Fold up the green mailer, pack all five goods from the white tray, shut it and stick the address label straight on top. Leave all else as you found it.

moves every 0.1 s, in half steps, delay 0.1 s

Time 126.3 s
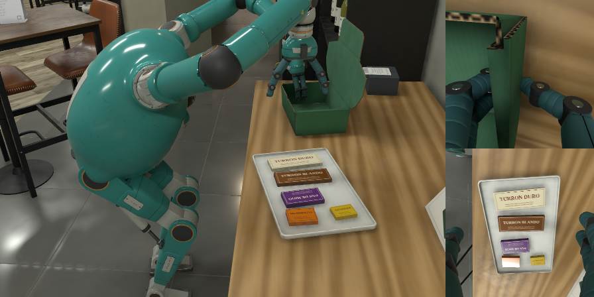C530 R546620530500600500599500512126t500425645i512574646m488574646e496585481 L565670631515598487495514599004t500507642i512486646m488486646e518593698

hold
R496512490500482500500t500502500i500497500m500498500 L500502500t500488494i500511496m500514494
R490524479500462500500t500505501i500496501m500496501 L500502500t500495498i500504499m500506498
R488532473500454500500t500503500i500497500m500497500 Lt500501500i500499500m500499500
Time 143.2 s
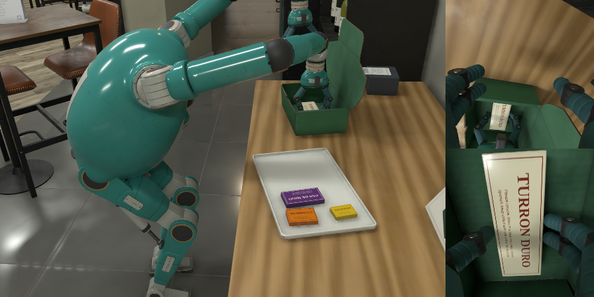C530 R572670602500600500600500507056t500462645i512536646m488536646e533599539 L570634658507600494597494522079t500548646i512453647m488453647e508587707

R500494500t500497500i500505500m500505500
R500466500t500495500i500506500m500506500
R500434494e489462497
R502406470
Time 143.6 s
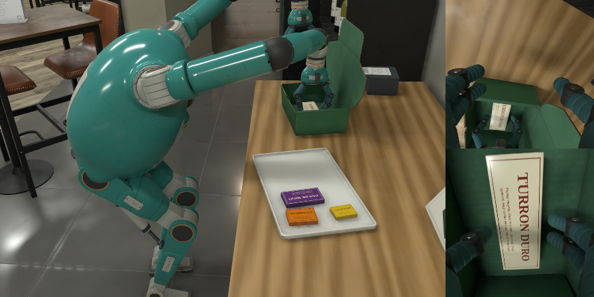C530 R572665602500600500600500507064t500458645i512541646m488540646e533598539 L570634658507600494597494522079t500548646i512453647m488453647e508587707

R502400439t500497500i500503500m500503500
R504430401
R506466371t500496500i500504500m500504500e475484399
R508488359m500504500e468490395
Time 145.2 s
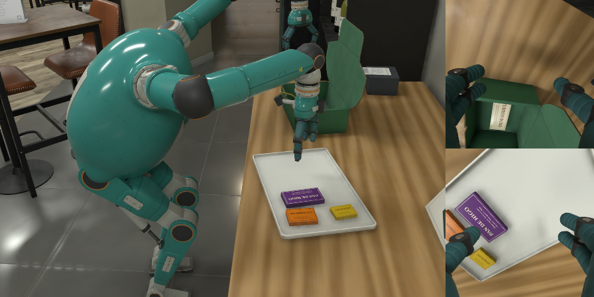C530 R545648500501600501533499594091t500445645i512554647m488553646e482597469 L570634658507600494597494522079t500548646i512453647m488453647e508587707

R427506387500416503500
R454502430499448501500e441516488
R483500477499480501500e482512495
R500500500
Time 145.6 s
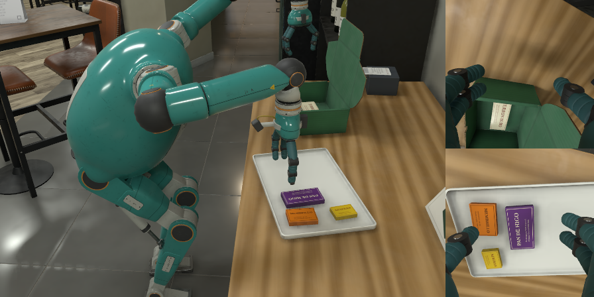C530 R533649481501600500485500599094t500444645i512555647m488555646e462601463 L570634658507600494597494522079t500548646i512453647m488453647e508587707

hold
R503504500t500505500i500496500m500495500
R517524503t500506500i500498500m500497500
R534548506t500512501i500493501m500493501
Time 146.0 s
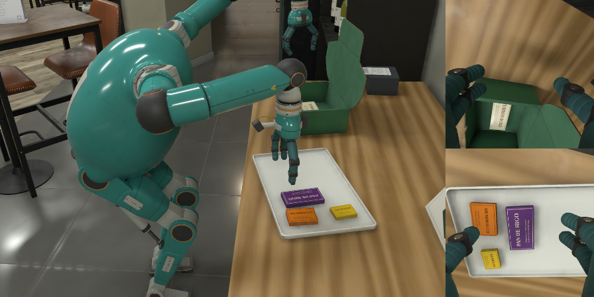C530 R534650482500600500485500599090t500446645i512553647m488553646e462602463 L570634658507600494597494522079t500548646i512453647m488453647e508587707

R544560508500498500500t500503500i500495500m500494500
R542558506t500504500i500492500m500491500
R537556506t500505500i500490500m500496500
R531556506t500507500i500496500m500495500
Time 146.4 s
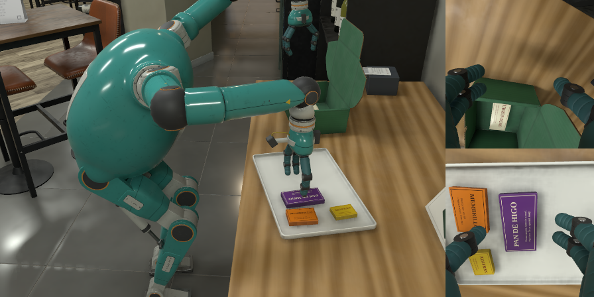C530 R542662483500600500484500599076t500453645i512546647m488545647e470601464 L570634658507600494597494522079t500548646i512453647m488453647e508587707

R520554503t500501500i500495500m500495500
R506546500t500503500i500495500m500495500
R500526497t500504500m500495500
R501508496i500495500m500495500
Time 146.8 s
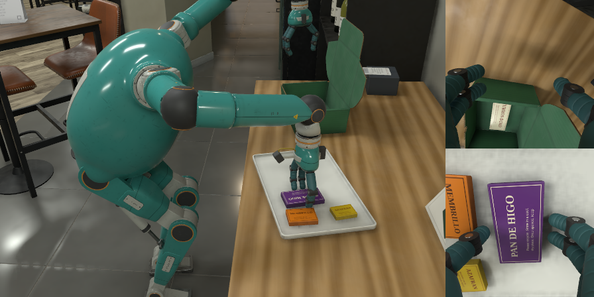C530 R546673484500600501484499599065t500457645i512540647m488540646e475601465 L570634658507600494597494522079t500548646i512453647m488453647e508587707

Rt500505500m500495500
R499506496497500500500t500504500i500496500m500497500
R499504496t500510498i500491499m500492499
Rt500514497i500487498m500488498
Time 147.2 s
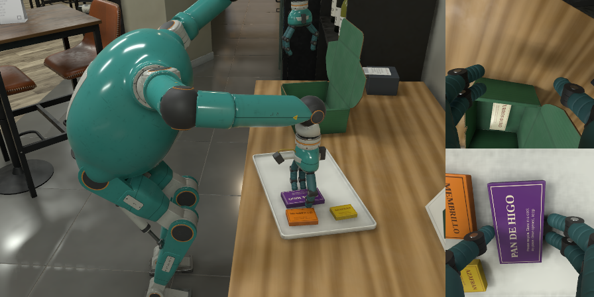C530 R546673484500600501484499599058t500463645i512539647m488538646e475601465 L570634658507600494597494522079t500548646i512453647m488453647e508587707

Rt500520495i500481497m500483497
Rt500522494i500481496m500481496
R499500499t500523493i500480496m500480496
R499492499i500480496m500480496
R500462500
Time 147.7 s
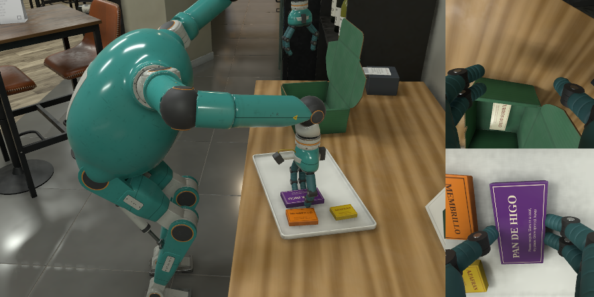C530 R546673483500600500484500599049t500468645i512534646m488534646e475601465 L570634658507600494597494522079t500548646i512453647m488453647e508587707

R501434501
R500450500500500500500
R499482499
hold
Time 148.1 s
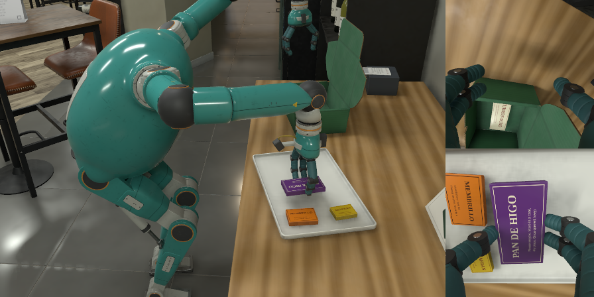C530 R546663483500600500484500599049t500468645i512534646m488534646e474600465 L570634658507600494597494522079t500548646i512453647m488453647e508587707

hold
R518454536500526500500
R537416573500556500500
R551430601499578499500e573474532
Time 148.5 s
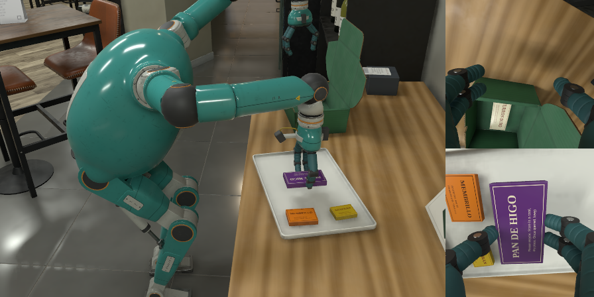C530 R548657488500600500497500600049t500468645i512534646m488534646e475600466 L570634658507600494597494522079t500548646i512453647m488453647e508587707

R556466615499590499500e583472542
R559484621499596499500e590476552
R562490624500598497500e591478562
R563492625500598497500e589478572
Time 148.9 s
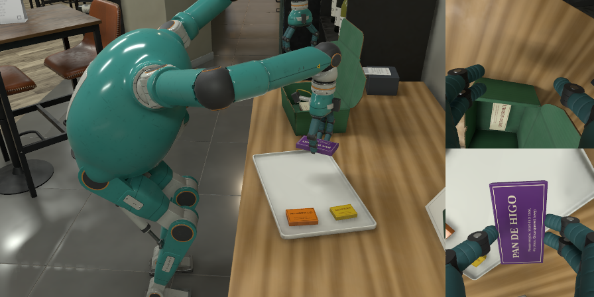C530 R560650512500600499559501580049t500468645i512534646m488534646e493595475 L570634658507600494597494522079t500548646i512453647m488453647e508587707

R560492625500600497500e585476582
R557492625500596497500e578480589
R550492627500584497500e569486592
R528496632500552497500e557488587
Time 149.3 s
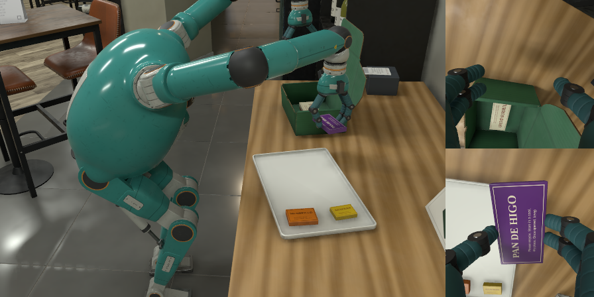C530 R573648540499600499597501522049t500468645i512534646m488534646e512590492 L570634658507600494597494522079t500548646i512453647m488453647e508587707

R505496637e544486583
R494498637e538488585
R492498638501500499500e535494591
R492498638e532498600
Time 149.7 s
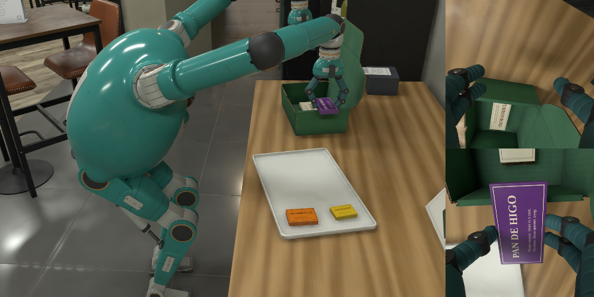C530 R574648569500600499600500507049t500468645i512534646m488534646e523587512 L570634658507600494597494522079t500548646i512453647m488453647e508587707

R492500638e525498606
R491506637e518502611
R491518631e514514609
R493552605e514532589
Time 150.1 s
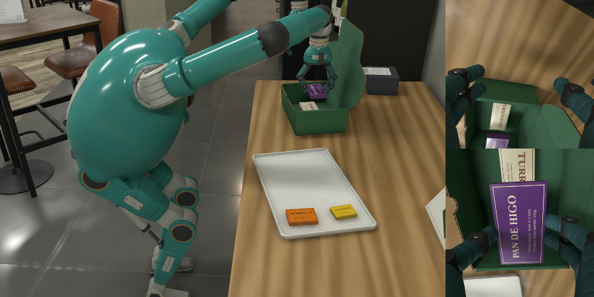C530 R572648599500600499600500507049t500468645i512534646m488534646e529587535 L570634658507600494597494522079t500548646i512453647m488453647e508587707

R496582573e513544562
R499584537
R500566511
R500538500
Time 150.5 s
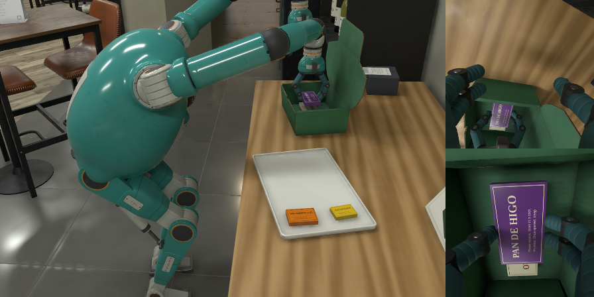C530 R571664612499600500600501507049t500468645i512534646m488534646e531595550 L570634658507600494597494522079t500548646i512453647m488453647e508587707

hold
hold
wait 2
Rt500518496i500485498m500485498
Rt500506499i500495500m500495500
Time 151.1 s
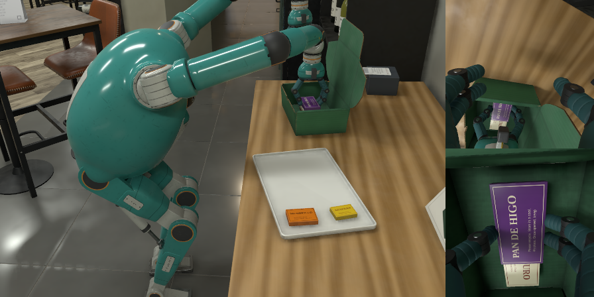C530 R571667612500600500600500507049t500468645i512534646m488534646e532598550 L570634658507600494597494522079t500548646i512453647m488453647e508587707

Rt500499500i500501500m500501500
Rt500498500i500502500m500502500
Rt500497500i500503500m500503500
hold
hold
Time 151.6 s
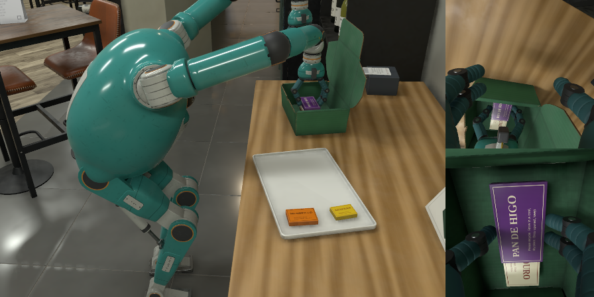C530 R571667612500600500600500507054t500465645i512536647m488536647e532598550 L570634658507600494597494522079t500548646i512453647m488453647e508587707

Rt500498500
R500494500t500495500i500503500m500503500
R500470500t500493500i500505500m500505500
R500442494m500505500
R501420466e488454473
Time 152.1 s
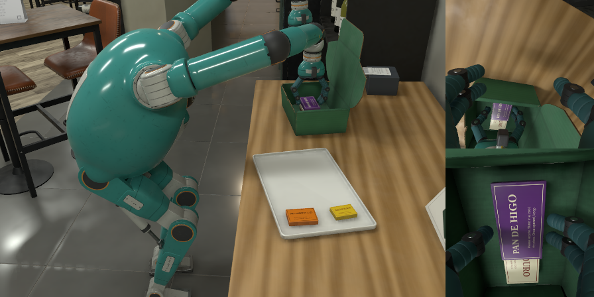C530 R571664612500600500600500507062t500460645i512539647m488539647e532596550 L570634658507600494597494522079t500548646i512453647m488453647e508587707

R504412432t500497501i500503500m500503500
R507438395
R509474371t500497500i500504500m500504500
R508494362m500503500e478490385
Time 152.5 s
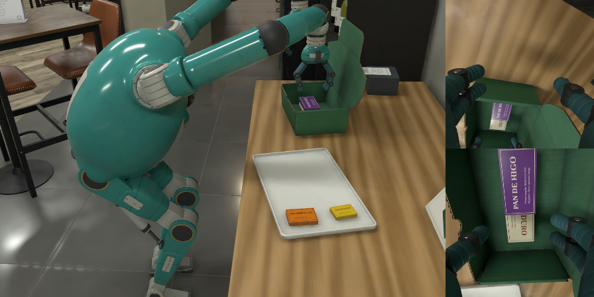C530 R572648599500600500600500507071t500455646i512543647m488543647e529588538 L570634658507600494597494522079t500548646i512453647m488453647e508587707

R506498360t500497500i500504500m500504500e472492393
R508496362e466500399
R506498360t500497500i500503500m500503500e463506405
R502498361499496501500e460512410
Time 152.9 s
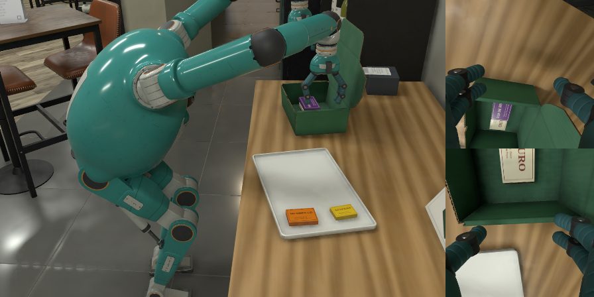C530 R574647569500600500600500507077t500452646i512547647m488547647e523587514 L570634658507600494597494522079t500548646i512453647m488453647e508587707

R494500364499486501500t500497500i500502500m500502500e453510414
R470502371500464503500t500498500e441512410
R447502373500444503500t500498500i500502500m500502500e427516404
R435504376499434501500e415518407
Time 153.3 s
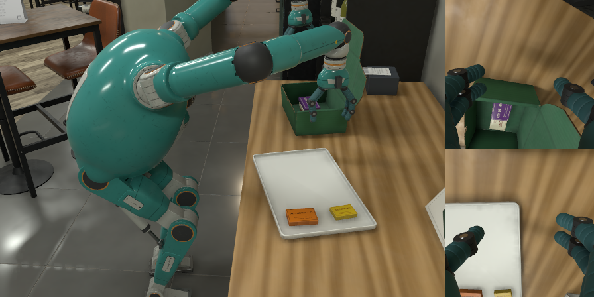C530 R572647540500600500598500520082t500449646i512549647m488549647e513589494 L570634658507600494597494522079t500548646i512453647m488453647e508587707

R434504377499432501500i500502500m500502500e411520417
R434504377500432503500t500499500e408520428
R435504376500434503500t500499500
R434504377500434503500i500501500m500501500
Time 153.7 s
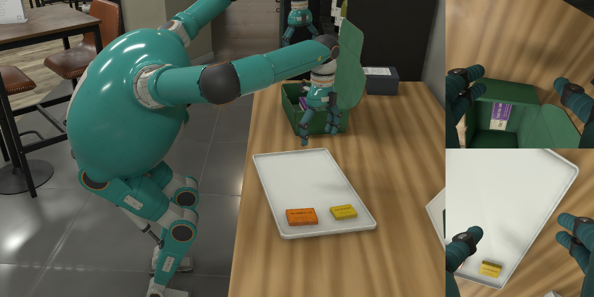C530 R558648513500600500576499565085t500448646i512551647m488551647e493593475 L570634658507600494597494522079t500548646i512453647m488453647e508587707

R434504377500432503500t500498500i500502500m500502500
R434504377500432503500t500499500
R434504377499432501500t500498500
R434504377500432500500t500499500
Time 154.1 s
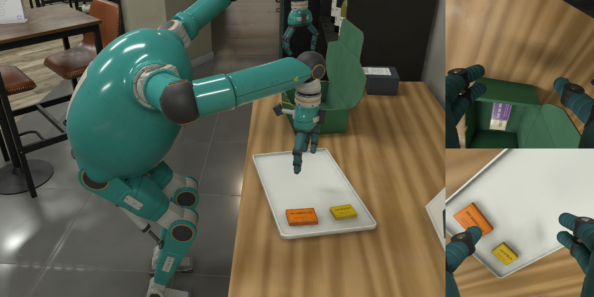C530 R544649486500600501536499593088t500447646i512552647m488552647e473599465 L570634658507600494597494522079t500548646i512453647m488453647e508587707

R438504387501436501500e432522488
R462502429500460503500e463518494
R489502477499484501500
hold
